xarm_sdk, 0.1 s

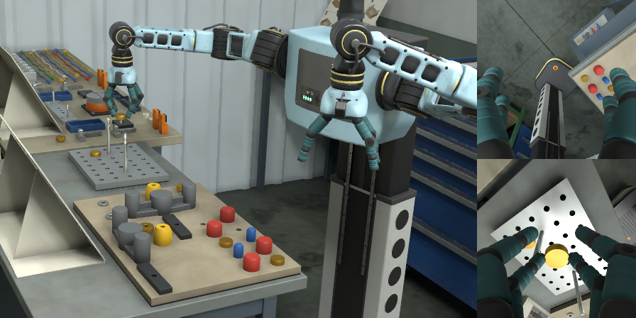R 254 -649 148, 0 1 -100, -66 75 1, 39, tips 19 -27 131, 19 28 131, -19 22 135, -19 -21 134. L 433 315 335, 0 0 -100, 57 -82 0, 112, tips 19 66 131, 19 -66 131, -19 -66 131, -19 66 131. Base. Camera 1522 1199 831, -64 -68 -35, -74 67 5
right.set_servo_cartesian([254.1, -648.6, 147.9, 179.6, 0.3, -138.9])
right.set_gripper_position(300)
right.move_thumb(18.6, -27.3, 131.3)
right.move_index(18.6, 28.3, 131.5)
right.move_middle(-18.6, 21.8, 135.1)
right.move_ring(-18.6, -21.2, 134.1)
left.set_servo_cartesian([433.3, 315.4, 334.6, 180.0, 0.0, 34.5])
left.set_gripper_position(850)
left.move_thumb(18.6, 66.1, 131.0)
left.move_index(18.6, -66.1, 131.0)
left.move_middle(-18.6, -66.1, 131.0)
left.move_ring(-18.6, 66.1, 131.0)
base.move(0.0, 0.0, 0.0)

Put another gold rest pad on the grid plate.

right.set_servo_cartesian([251.8, -651.8, 91.9, 180.0, 0.2, -140.7])
right.set_gripper_position(298)
right.move_index(18.6, 28.0, 131.4)
right.move_middle(-18.6, 10.2, 132.4)
right.move_ring(-18.6, -9.8, 131.3)
left.set_servo_cartesian([433.2, 315.6, 334.5, 180.0, 0.0, 34.5])
base.move(-0.1, 0.1, 0.0)
